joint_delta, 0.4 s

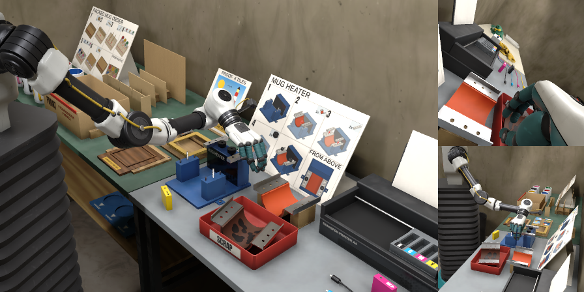R joints 29 27 52 -34 -98 102, 386 -618 134, -19 -32 -93, -46 -80 37, 14, tips 15 32 124, 24 62 126, 6 61 125, -10 40 66, -21 39 59. Torso joints 440. Base. Camera -894 -1130 952, 79 39 -48, 44 -90 0

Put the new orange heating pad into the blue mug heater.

R496497513496490498500t500500500i500500500m500500500r500500500l500500500 B493448545
